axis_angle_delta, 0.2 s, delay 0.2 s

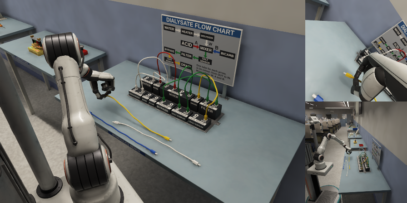R 362 578 83, 6 -17 -98, 95 32 0, 0, tips 25 56 155, 27 74 157, 9 64 89, -14 61 79, -31 60 72. Base. Camera -34 -521 836, 44 69 -57, 82 -56 -5

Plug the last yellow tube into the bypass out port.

position: 5.9 -10.8 2.1; rotation: -0.90 -0.36 0.25 15.3; gripper: 0.0; thumb: 0.2 1.9 -1.0; index: 0.4 -1.7 -1.1; middle: 0.0 0.0 0.0; ring: -0.1 0.0 0.0; little: 0.1 0.0 0.0
